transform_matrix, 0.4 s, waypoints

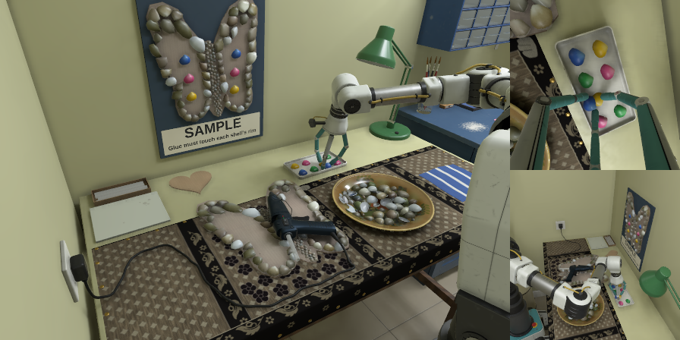R 622 -366 19, 18 -5 -98, 42 -90 13, 30, tips 0 -21 199, 17 10 199, -20 12 199. Base. Camera 0 552 645, 62 -58 -52, -68 -73 0
matrix: 0.887 0.425 0.183 0.622 0.440 -0.897 -0.051 -0.366 0.142 0.125 -0.982 0.019; gripper: 0.030; thumb: 0.000 -0.021 0.199; index: 0.017 0.010 0.199; middle: -0.020 0.012 0.199
base: 0.000 0.000 0.000

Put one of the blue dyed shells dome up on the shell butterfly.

matrix: 0.887 0.425 0.183 0.623 0.440 -0.897 -0.050 -0.367 0.143 0.125 -0.982 0.025; gripper: 0.028; middle: -0.018 0.010 0.199
